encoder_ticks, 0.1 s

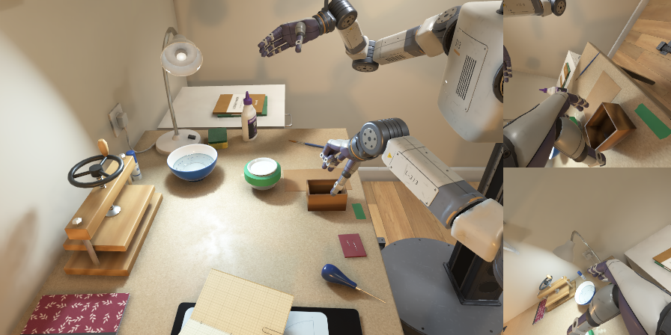R joints 46 47 -26 128 -138 68 -69, 570 -142 336, 44 83 -35, 88 -48 -5, 96, tips 15 -12 123, 21 106 124, 4 106 125, -13 107 122, -28 104 102. L joints 44 61 -55 133 63 -55 -31, 438 134 86, 46 2 -89, -4 100 0, 90, tips 15 6 124, 24 -99 126, 6 -99 125, -10 -40 66, -21 -39 60. Torso joints 605. Camera 552 865 637, 10 -81 -58, -100 -8 -6
2577,2584,1756,3504,483,2817,1268,96,15,-12,123,21,106,124,4,106,125,-13,107,122,-28,104,102,2544,2738,1424,3565,2766,1425,1691,90,15,6,124,24,-99,126,6,-99,125,-10,-40,66,-21,-39,60,605

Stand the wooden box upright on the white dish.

2577,2583,1756,3504,483,2817,1268,96,15,-12,123,21,106,124,4,106,125,-13,107,122,-28,104,102,2541,2735,1422,3561,2763,1428,1689,90,15,6,124,24,-99,126,6,-99,125,-10,-40,66,-21,-39,60,605
